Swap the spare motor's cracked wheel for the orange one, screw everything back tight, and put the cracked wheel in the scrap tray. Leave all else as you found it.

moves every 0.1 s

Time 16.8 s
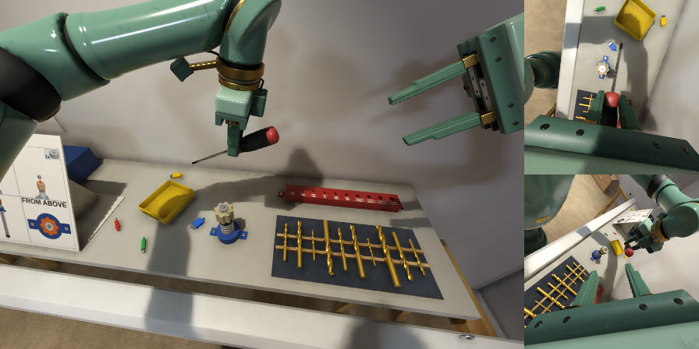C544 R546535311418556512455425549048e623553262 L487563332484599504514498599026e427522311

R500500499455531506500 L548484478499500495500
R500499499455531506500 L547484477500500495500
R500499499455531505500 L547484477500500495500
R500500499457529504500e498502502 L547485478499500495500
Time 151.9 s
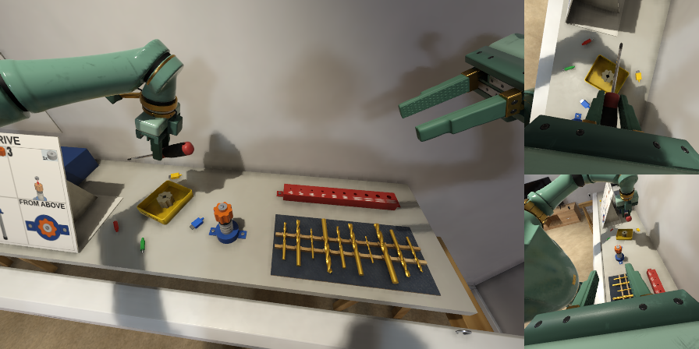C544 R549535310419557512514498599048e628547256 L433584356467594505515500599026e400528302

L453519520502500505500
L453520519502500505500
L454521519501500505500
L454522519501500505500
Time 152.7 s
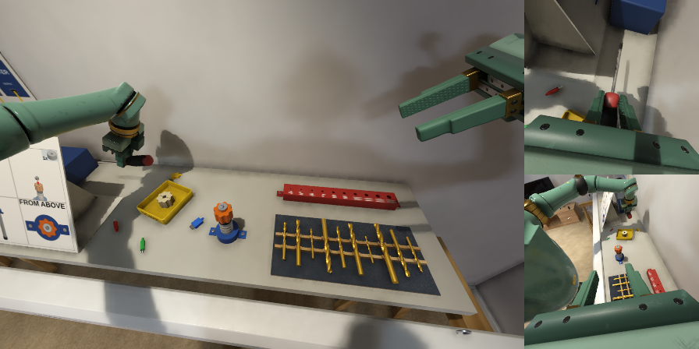C544 R549535310419557512514498599048e628547256 L393605372454589506515501599026e395540301

L458531515502500505500
L461535513501500505500
L467538510501500505500
L481538506
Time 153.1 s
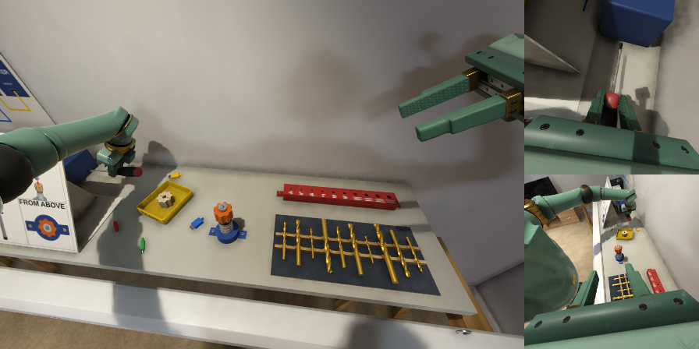C544 R549535310419557512514498599048e628547256 L377620377448585507515501599026e401551303

L495535502
L501525500
L502515500
L502508500
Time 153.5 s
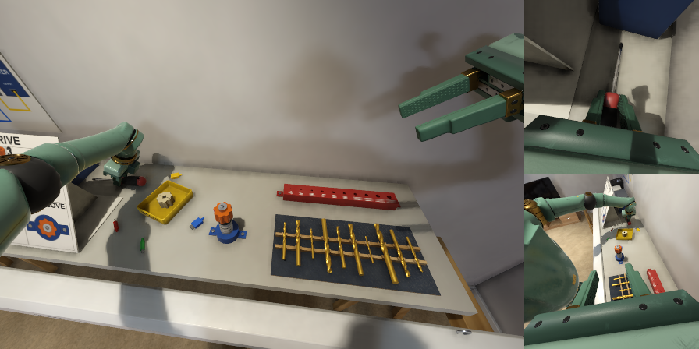C544 R549535310419557512514498599048e628547256 L376629378448585508515500599026e406558305

L502504500
L501504500
hold
hold
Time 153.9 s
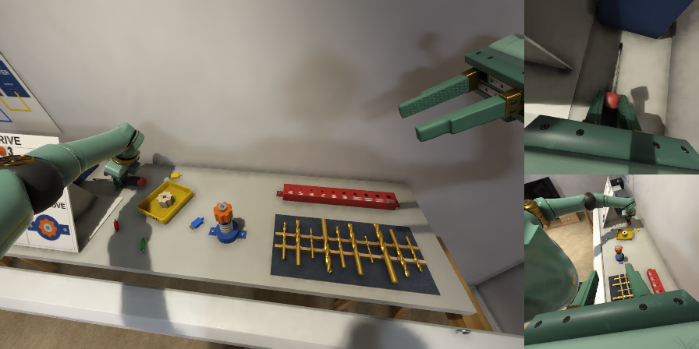C544 R549535310419557512514498599048e627547256 L376629378447585508516500599026e407559305

L501504500500500500516
hold
hold
hold
L501498500
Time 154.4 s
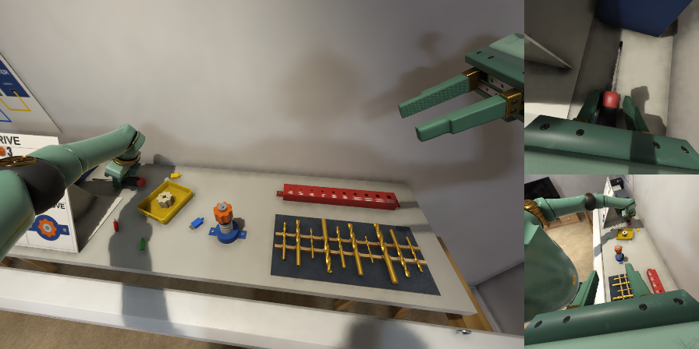C544 R549535310419557512514498599048e628547256 L376630378447585508516500599042e407559305

L501488500
L502476499
L511465498
L521460496
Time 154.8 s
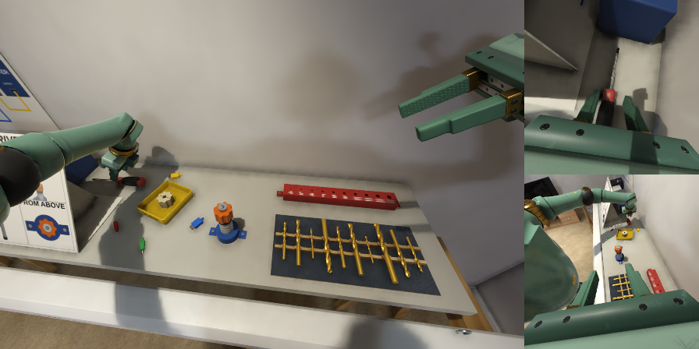C544 R549534310419557512514498599048e628547256 L380619377447585508516500599042e402553304

L530460495
L535463493
L537465493
L535469493
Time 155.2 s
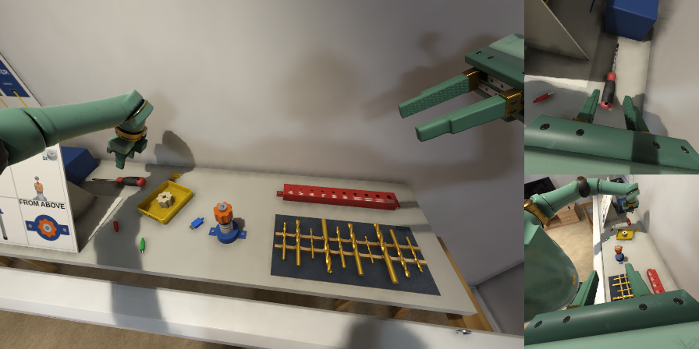C544 R549535310419557512514498599048e628547256 L394604374447585509516500599042e399542303

L522480496
L508493498
hold
hold
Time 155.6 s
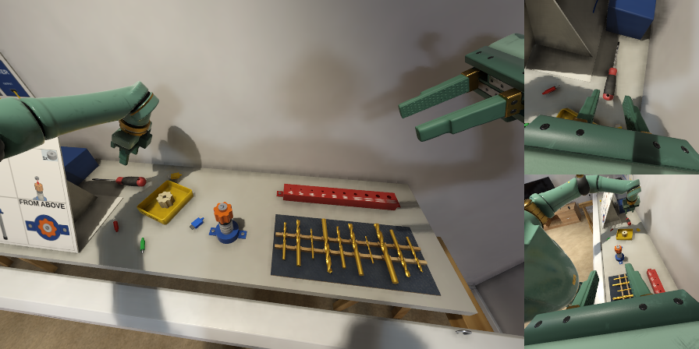C544 R549535310419557512514498599048e628547256 L398601374447585508515500599042e400539303

hold
hold
L501500500
L501500500
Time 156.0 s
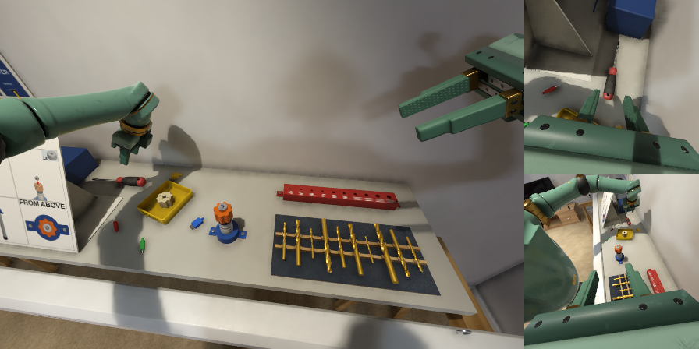C544 R549535310419557512514498599048e628547256 L398601374447585508515500599042e400539304

hold
hold
hold
hold
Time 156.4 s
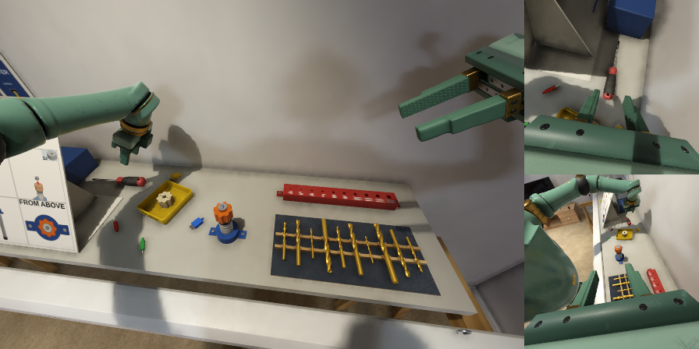C544 R549535310419557512514498599048e628547256 L398601374447585508515500599042e400539304

hold
hold
hold
hold
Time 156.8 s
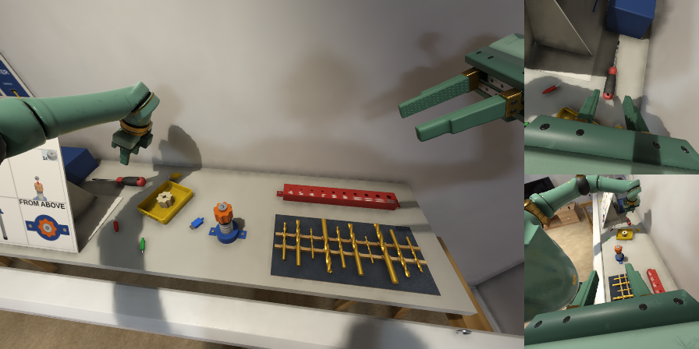C544 R549535310419557512514498599048e628547256 L398601374447585508515500599042e400539304

done
